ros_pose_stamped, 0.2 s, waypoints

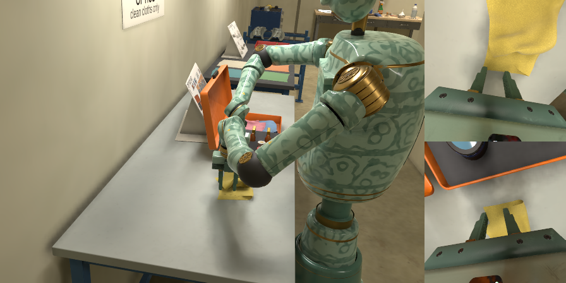R 378 -144 45, 0 0 -100, -100 0 0, 35. L 368 41 46, 0 0 -100, -99 -13 0, 36. Base. Camera 225 1215 726, 16 -90 -40, -98 -19 5
right_pose: {position: {x: 0.3780, y: -0.1440, z: 0.0453}, orientation: {x: 0.707, y: -0.707, z: -0.001, w: 0.001}}
right_gripper: {position: 0.0348}
left_pose: {position: {x: 0.3684, y: 0.0413, z: 0.0456}, orientation: {x: 0.751, y: -0.660, z: 0.000, w: 0.002}}
left_gripper: {position: 0.0360}
base: {forward: 0.0000, left: 0.0000, turn_left: 0.000}

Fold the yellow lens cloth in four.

right_pose: {position: {x: 0.3781, y: -0.1435, z: 0.0432}, orientation: {x: 0.708, y: -0.707, z: 0.001, w: 0.000}}
left_pose: {position: {x: 0.3686, y: 0.0413, z: 0.0439}, orientation: {x: 0.752, y: -0.659, z: 0.000, w: 0.002}}
base: {forward: 0.0000, left: 0.0002, turn_left: 0.000}
